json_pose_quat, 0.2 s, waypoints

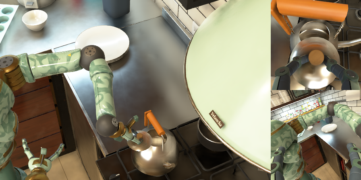R 298 -85 437, -39 91 -16, 91 34 -26, 83, tips 0 -50 96, 0 49 97. L 474 178 211, 42 49 -77, 76 -65 0, 14, tips 0 13 96, 0 -13 96. Camera 761 -631 1376, -23 64 -74, 94 34 -1
{"right": {"position": [0.298, -0.085, 0.437], "rotation": [0.581, -0.500, -0.575, -0.284], "gripper": 0.083, "thumb": [0.000, -0.050, 0.096], "index": [0.000, 0.049, 0.097]}, "left": {"position": [0.474, 0.178, 0.211], "rotation": [0.143, -0.855, -0.390, -0.309], "gripper": 0.014, "thumb": [0.000, 0.013, 0.096], "index": [0.000, -0.013, 0.096]}}

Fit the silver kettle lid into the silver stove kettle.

{"right": {"position": [0.298, -0.085, 0.438], "rotation": [0.581, -0.500, -0.576, -0.284]}, "left": {"position": [0.474, 0.179, 0.210], "gripper": 0.000, "thumb": [0.000, 0.001, 0.091], "index": [0.000, 0.003, 0.089]}}
